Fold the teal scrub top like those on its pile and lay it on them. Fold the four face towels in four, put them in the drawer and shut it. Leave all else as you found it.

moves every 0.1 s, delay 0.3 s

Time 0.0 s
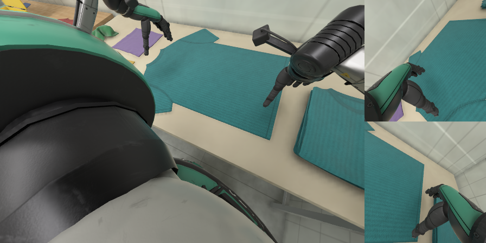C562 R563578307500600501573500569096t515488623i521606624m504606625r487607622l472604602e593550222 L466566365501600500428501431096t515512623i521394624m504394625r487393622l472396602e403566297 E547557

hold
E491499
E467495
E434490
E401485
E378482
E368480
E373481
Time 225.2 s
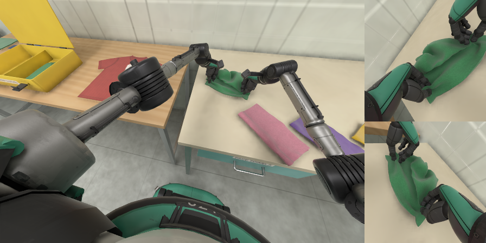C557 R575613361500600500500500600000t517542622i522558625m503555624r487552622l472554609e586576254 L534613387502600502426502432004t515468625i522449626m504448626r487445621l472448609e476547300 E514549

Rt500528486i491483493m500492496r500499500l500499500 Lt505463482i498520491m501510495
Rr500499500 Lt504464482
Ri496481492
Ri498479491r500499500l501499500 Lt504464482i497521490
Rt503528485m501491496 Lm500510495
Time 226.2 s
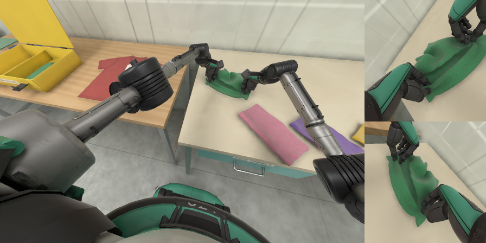C557 R575612361500600500500500600000t515543622i518558626m503554624r487550622l473552609e586576254 L534613387502600502426503432000t515464625i522449626m502450625r487453621l472451609e476547300 E514549

R502503500500501500500 L498502502e492504502
R502499500501503500500 L498498502501499499500e472513509
R501495500502505500500 L498493499501498498500
R500491500503506499500 L496486497502498497500
R500487499504508499500 L496481496503497497500
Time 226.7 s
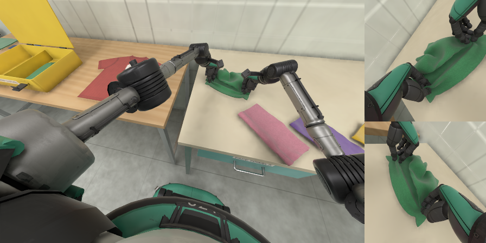C557 R575612361500600501503499600000t515543622i518558626m503554624r487550622l473552609e586576254 L533612388503600503427504432000t515465625i521449626m505450625r487453621l472451609e471549301 E514549

R500483499504509499500e503499498 L497478496504497496500
R500482500504509499500 L497477496504497496500
R499482500505509499500 L496476498504497496500
R499482500505510499500 L496474499504497495500
R499478502506508499500 L495473500505496495500
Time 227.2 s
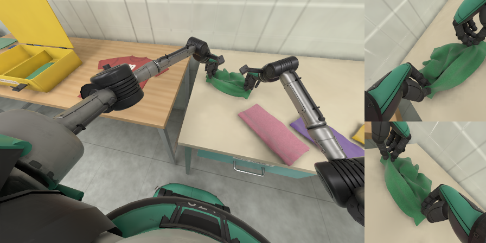C557 R575605361502600508516492598000t515543622i518558626m503554624r487550622l473552609e587577252 L532602387508599509431512429000t515465625i521449626m505450625r487453621l472451609e452552305 E514549

R498473504507504499500 L494472501505496495500
R498468506508500498500r500499500 L493470501505496495500
R498465507509497498500 L493470501506496495500
R497463508509495498500 L493470502506496495500e484493501
R497463509509495498500 L494470503506496495500m500511494
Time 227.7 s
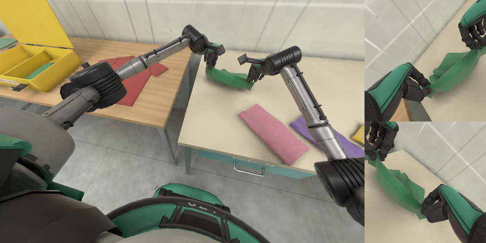C557 R574590364506597522525478594000t515543622i518558626m503554624r487549622l473552609e587576253 L530585387517596521439527426000t515464625i521449626m505450625r487453621l472451609e441551306 E514549

R499464512509495498500 L495470506506496495500
R499467516509495498500 L497472509507495495500
R499469520509494498500 L497472512507495496500
R500471521509494499500 L497473511506495496500
R501471520509495499500l500499500 L497474511506495496500
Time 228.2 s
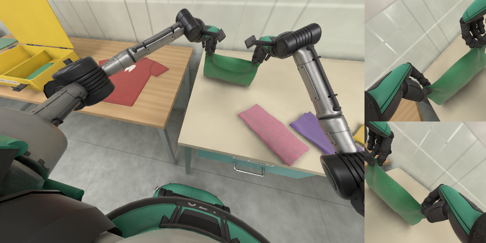C557 R573572370507593537516463591000t515543622i517558626m503554624r487549622l473552609e588572256 L527571390523592533447540425000t516464625i521449626m508450626r487453621l472451609e436548307 E514549

R501472519509495499500 L498474510507496496500
R501475520509496499500 L499478512507496496500
R502481521508497500500 L501483516506497496500
R503486522507497500500 L502487518506497496500
R504488523507497500500 L503489518506497497500
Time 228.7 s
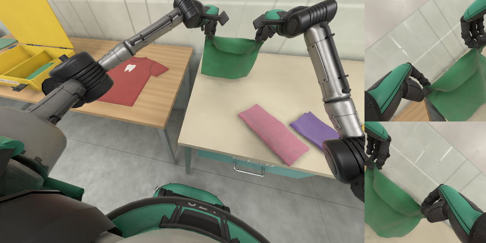C557 R573556383504585552506447585000t515543622i517558626m503554624r487549622l473551609e586565262 L526556398527585546458553427000t516464625i521449626m508449626r487453621l472451609e437546307 E514549

R504489522507497500500 L502491517506497497500
R503491519507498500500 L502491515505498497500
R502494512 L501494509504499498500
R501497505502500499500 L501497503
L500499500
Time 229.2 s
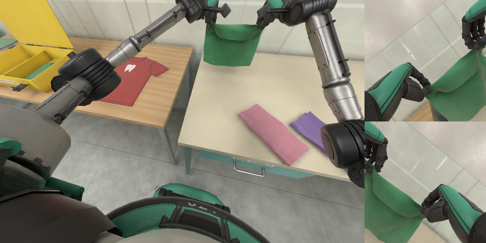C557 R575550395501578562502438578000t515543622i517558626m503554624r487549622l473551609e583559268 L528551407529578555464562430000t516464625i521449626m508449626r487453621l472451609e443545308 E514549

hold
hold
hold
hold
R499499499
